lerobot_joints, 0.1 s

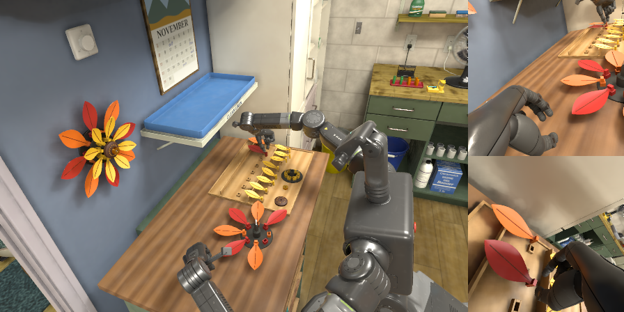R joints 120 34 -123 47 85 -107 103, 594 -464 62, -24 6 -97, -23 -97 0, 9, tips 15 30 125, 15 64 125, 6 44 74, -10 40 66, -22 39 60. L joints 66 63 -39 100 102 -65 -6, 533 248 63, -8 -37 -93, -78 60 -17, 26, tips 15 -26 124, 24 -68 126, 6 -67 125, -10 -40 66, -21 -39 60. Torso joints 145. Base. Camera 145 752 920, 38 -73 -57, -90 -42 -6
{"right_j1.pos": 119.9, "right_j2.pos": 33.9, "right_j3.pos": -123.2, "right_j4.pos": 47.0, "right_j5.pos": 85.3, "right_j6.pos": -107.5, "right_j7.pos": 102.8, "right_grip.pos": 9, "right_thumb_x.pos": 15.0, "right_thumb_y.pos": 29.6, "right_thumb_z.pos": 124.8, "right_index_x.pos": 15.2, "right_index_y.pos": 63.5, "right_index_z.pos": 125.1, "right_middle_x.pos": 6.4, "right_middle_y.pos": 43.6, "right_middle_z.pos": 74.1, "right_ring_x.pos": -9.9, "right_ring_y.pos": 39.9, "right_ring_z.pos": 65.9, "right_little_x.pos": -21.6, "right_little_y.pos": 39.0, "right_little_z.pos": 59.5, "left_j1.pos": 66.1, "left_j2.pos": 62.9, "left_j3.pos": -39.1, "left_j4.pos": 100.0, "left_j5.pos": 102.4, "left_j6.pos": -65.4, "left_j7.pos": -6.2, "left_grip.pos": 27, "left_thumb_x.pos": 15.0, "left_thumb_y.pos": -26.1, "left_thumb_z.pos": 124.5, "left_index_x.pos": 23.5, "left_index_y.pos": -67.5, "left_index_z.pos": 125.7, "left_middle_x.pos": 6.2, "left_middle_y.pos": -67.4, "left_middle_z.pos": 125.1, "left_ring_x.pos": -9.7, "left_ring_y.pos": -40.0, "left_ring_z.pos": 66.3, "left_little_x.pos": -21.3, "left_little_y.pos": -39.1, "left_little_z.pos": 59.7, "t1.pos": 145.1, "forward.pos": 0.0, "left.pos": 0.0, "turn_left.pos": 0.0}

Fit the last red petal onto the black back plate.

{"right_j1.pos": 119.7, "right_j2.pos": 33.9, "right_j3.pos": -123.1, "right_j4.pos": 47.1, "right_j5.pos": 85.3, "right_j6.pos": -107.3, "right_j7.pos": 103.0, "right_grip.pos": 9, "right_thumb_x.pos": 15.2, "right_thumb_y.pos": 29.6, "right_thumb_z.pos": 124.8, "right_index_x.pos": 14.9, "right_index_y.pos": 63.5, "right_index_z.pos": 125.0, "right_middle_x.pos": 6.4, "right_middle_y.pos": 43.7, "right_middle_z.pos": 74.2, "right_ring_x.pos": -10.0, "right_ring_y.pos": 39.8, "right_ring_z.pos": 65.8, "right_little_x.pos": -21.4, "right_little_y.pos": 39.0, "right_little_z.pos": 59.6, "left_j1.pos": 66.1, "left_j2.pos": 62.9, "left_j3.pos": -39.1, "left_j4.pos": 100.0, "left_j5.pos": 102.4, "left_j6.pos": -65.4, "left_j7.pos": -6.2, "left_grip.pos": 28, "left_thumb_x.pos": 15.2, "left_thumb_y.pos": -26.5, "left_thumb_z.pos": 124.1, "left_index_x.pos": 23.6, "left_index_y.pos": -67.6, "left_index_z.pos": 126.0, "left_middle_x.pos": 6.2, "left_middle_y.pos": -67.5, "left_middle_z.pos": 125.1, "left_ring_x.pos": -9.7, "left_ring_y.pos": -40.0, "left_ring_z.pos": 66.6, "left_little_x.pos": -21.0, "left_little_y.pos": -39.3, "left_little_z.pos": 59.8, "t1.pos": 145.1, "forward.pos": 0.2, "left.pos": 0.0, "turn_left.pos": 0.0}
